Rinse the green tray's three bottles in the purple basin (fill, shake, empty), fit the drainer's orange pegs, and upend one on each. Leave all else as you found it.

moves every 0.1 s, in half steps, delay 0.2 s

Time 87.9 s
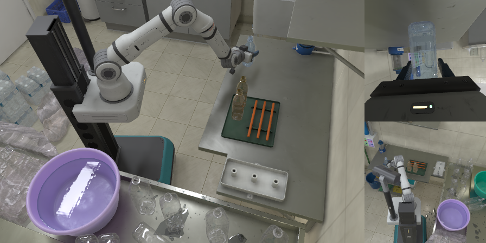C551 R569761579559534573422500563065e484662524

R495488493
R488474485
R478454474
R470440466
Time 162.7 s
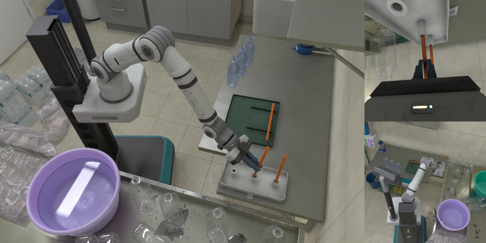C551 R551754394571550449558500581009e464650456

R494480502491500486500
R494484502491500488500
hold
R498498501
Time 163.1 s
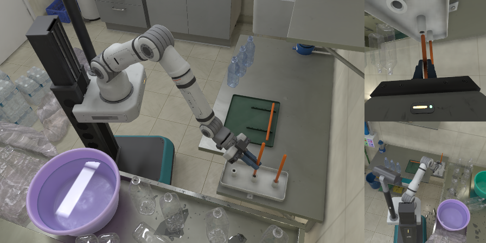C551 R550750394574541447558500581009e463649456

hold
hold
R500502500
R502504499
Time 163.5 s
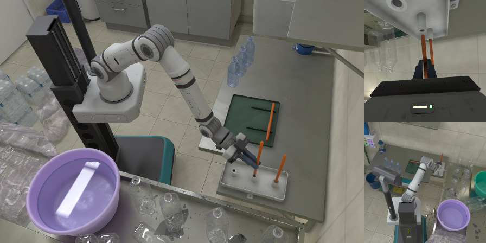C551 R550750394574540447558499581009e463649456

R501504497
R499506498497500499500
R500510500
R500514500
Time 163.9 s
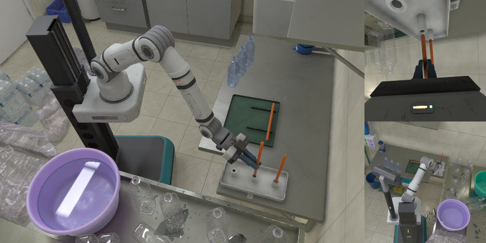C551 R550751394575540447558500581009e464650456

R500516500
R498516501503500501500
R500514500
R500516500
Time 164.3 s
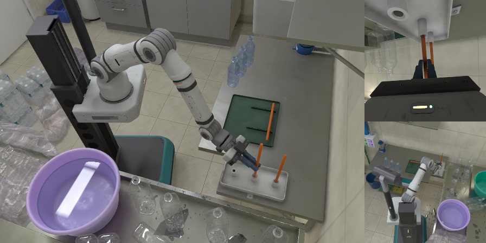C551 R550754394575540447558500581009e465652455

R500514500501500504500
hold
hold
R498508501
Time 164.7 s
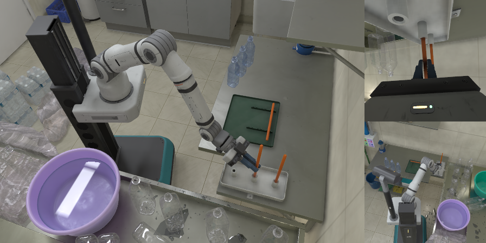C551 R550755394574540447558500581009e465653454

hold
hold
R498512501501500502500
R498520501
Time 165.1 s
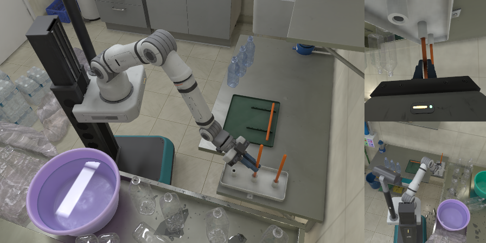C551 R550755394574540447558500581009e465653454

R498528501
R500532500
R500532500
R498530501
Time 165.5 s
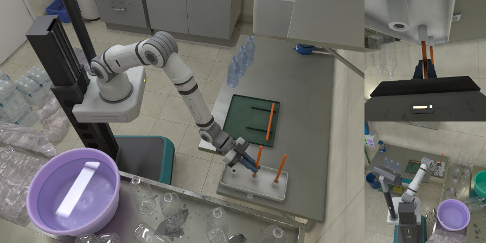C551 R550758394575540447558500581009e467655454

R498530501
R498528501
R498526501503500503500
R498528501504500505500
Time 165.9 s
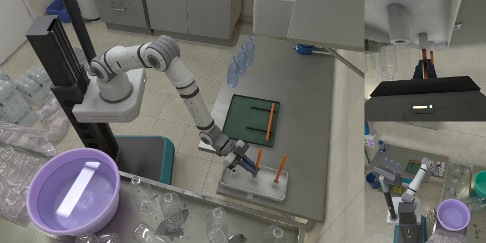C551 R550762394575539446558500581009e468658453

R498532501505500507500
R500526500504500505500
R500518500503500503500
R500510500
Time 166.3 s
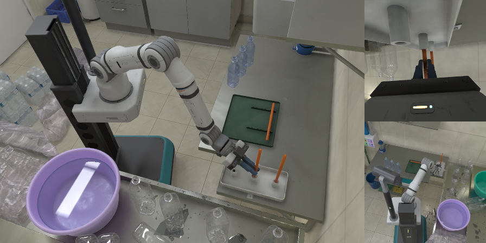C551 R550762394575539446558500581009e468658452

R500504500501500502500
R500500500500500500500
R500496500
hold
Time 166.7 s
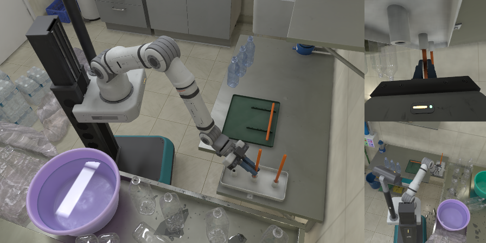C551 R550762394575539447558500581009e468658453

hold
R500498500
R500500500500500500519
hold
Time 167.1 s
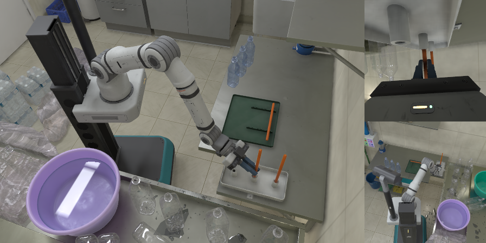C551 R550762394575540447558500581009e468658453

hold
hold
hold
hold
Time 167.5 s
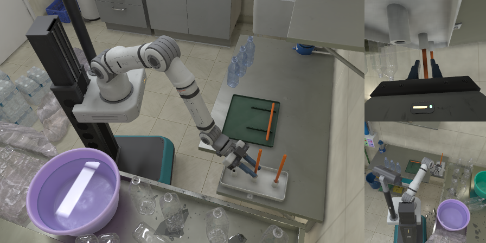C551 R550762394575540447558500581028e468658453

R496500501
R488494509
R477488517
R461478532504500500500
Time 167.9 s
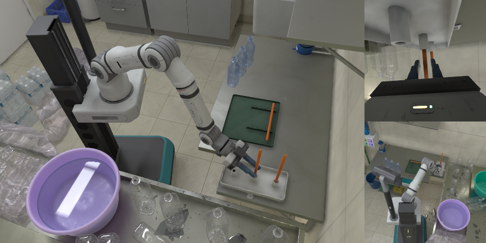C551 R549762395575540447558500581028e467657453

R448470549511504502500
R452462571528510507500
R468462591547514510495
R504470603562520511500
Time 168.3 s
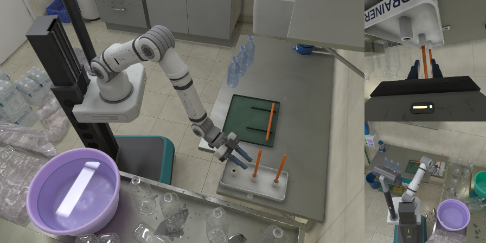C551 R540756405572547449561493579028e462645459

R538478608573526511500
R558488604577532512500
R563494596575534513500
R565500589574536515500
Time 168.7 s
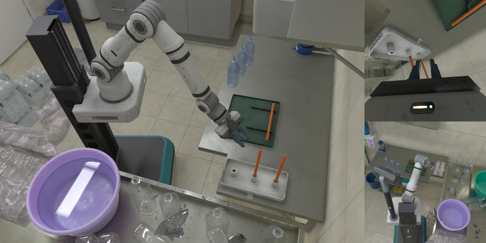C551 R545751426559573466576465555023e458635473

R568504586573536520500
R572506584573536524500
R572512584572534527500
R574522585571532531500
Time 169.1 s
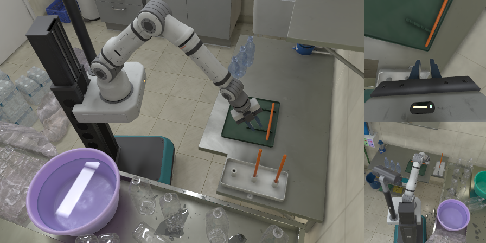C551 R559751445542591496590459510023e466641475

R575534587569528532500
R568550579561522531500
R553558563549516529500
R532552541534508522500
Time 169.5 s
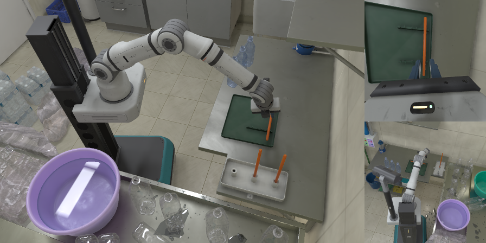C551 R573758463523591534596485476023e481663472

R514540520519504512500
R503520507508502505500
hold
hold
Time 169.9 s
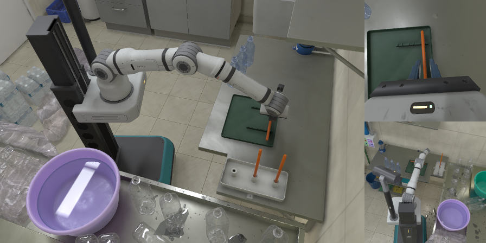C551 R578766468514587548595501470023e488680470

hold
R500506504
R500516511
R501526519
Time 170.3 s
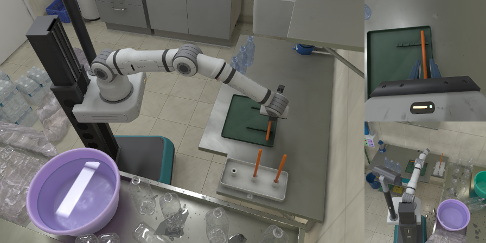C551 R578767469514587548595501470023e488681470

R501530521
R503532520
R504530518
R503526514
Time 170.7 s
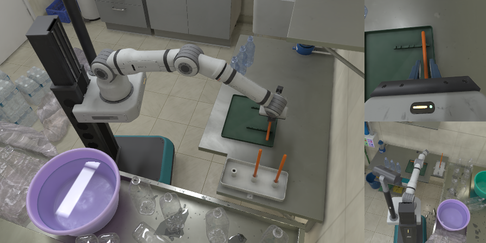C551 R578773473514587548595501470023e489683472

R502518512499502498477
R502510506
R501502502500500500500
R500500500
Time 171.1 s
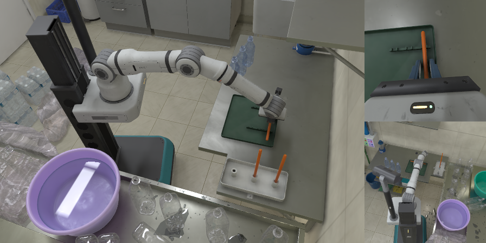C551 R579777475515587548595500469022e490685473

hold
hold
hold
hold
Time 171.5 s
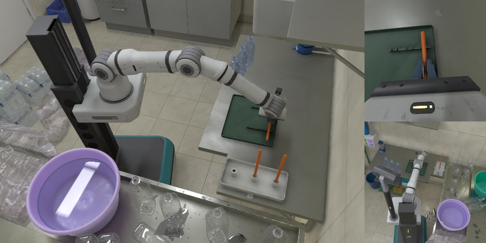C551 R579777475515587548595500470009e490685473

R500486500
R498466501
R493438498
R485416493497500499500
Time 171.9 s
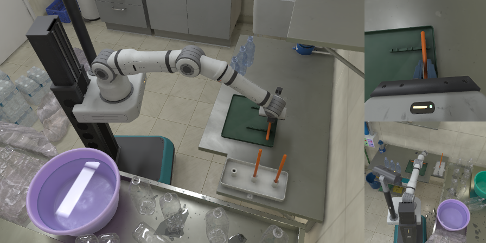C551 R579774475515587548595500470009e490683473

R461402480486494492500
R436400466474488482500
R418410452457480471500
R411426439442472466500
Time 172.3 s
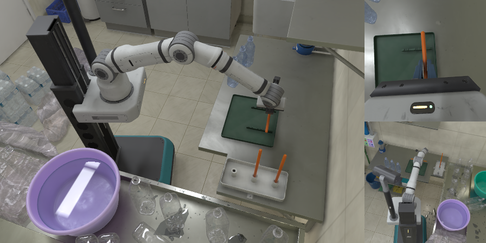C551 R573758472518589543596494473009e485669474

R415440431435466464500
R420450429432464466500
R427460425431462470500
R432464421430462473500
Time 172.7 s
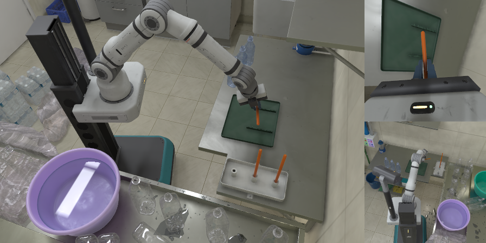C551 R556743459536593511593463502009e465638479

R436470413428464478500
R439474405427464480500
R444480395425466483500
R447488381422470486500
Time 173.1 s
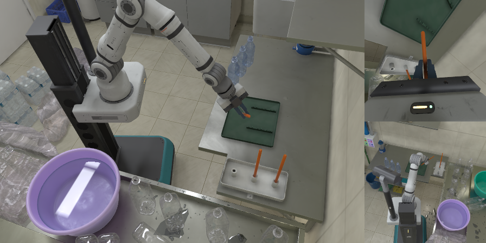C551 R540734440557578475576461552009e445623482

R455502367426476491500
R466518370434482495500
R481542385454492498500
R494558410477502502500
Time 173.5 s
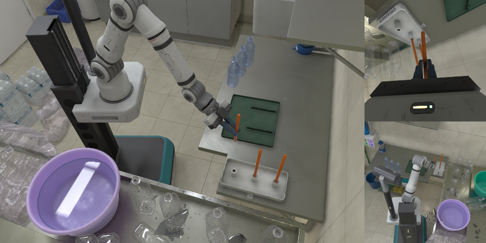C551 R531734417569556455561487578009e444624475

R501556446
R502542476499502503500
R500522494501502502500
hold
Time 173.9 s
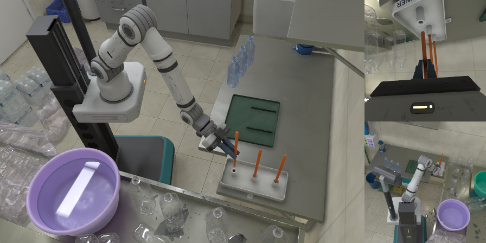C551 R530745401569549447561500580009e452635461

hold
hold
R500504500
R499508498
